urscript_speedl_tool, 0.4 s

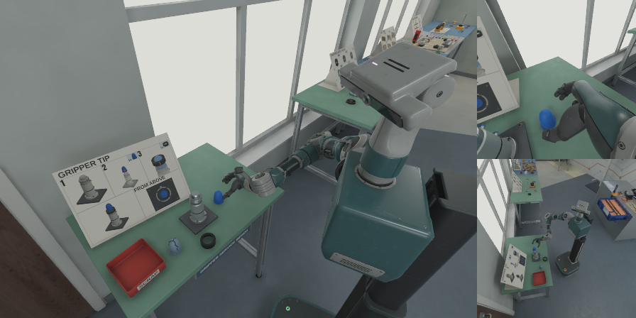R -45 767 751, -69 72 2, 1 -1 100, 76, tips 15 1 125, 23 92 126, 6 92 125, -10 40 66, -22 39 60. Base. Camera 844, 1 63 78, 100 -1 0

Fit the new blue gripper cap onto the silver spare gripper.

speedl(in_tool([-0.025, 0.001, 0.109, 0.00, 0.00, 0.00]), a=5)
rq_move(137)
set_thumb([0.000, 0.035, 0.000])
set_index([0.000, -0.037, 0.000])
set_middle([0.000, -0.043, 0.000])
set_ring([0.000, 0.000, 0.000])
set_little([0.000, 0.000, 0.000])
set_base([0.000, 0.000, 0.000])
